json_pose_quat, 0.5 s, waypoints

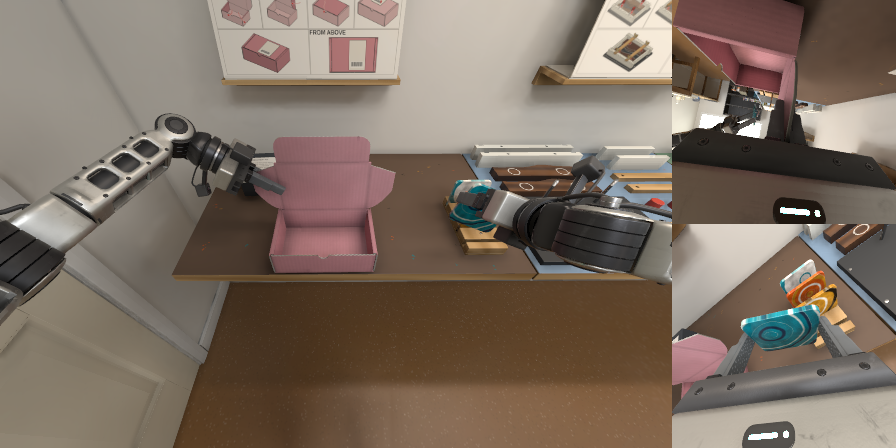R 463 -282 159, 83 -4 -56, -22 -94 -27, 89. L 555 124 133, 1 -82 -57, 100 1 1, 3. Base. Head 0 47. Camera 119 0 481, 68 0 -73, 0 -100 0
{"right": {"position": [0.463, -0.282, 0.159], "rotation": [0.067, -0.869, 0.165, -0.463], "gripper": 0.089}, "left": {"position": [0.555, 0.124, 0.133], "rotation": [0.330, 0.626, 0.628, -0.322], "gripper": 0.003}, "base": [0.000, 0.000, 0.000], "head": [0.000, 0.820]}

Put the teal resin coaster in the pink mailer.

{"right": {"position": [0.457, -0.162, 0.157], "rotation": [0.215, -0.728, 0.580, -0.296], "gripper": 0.079}, "left": {"position": [0.555, 0.124, 0.132], "rotation": [0.330, 0.627, 0.628, -0.322], "gripper": 0.000}, "head": [-0.002, 0.819]}
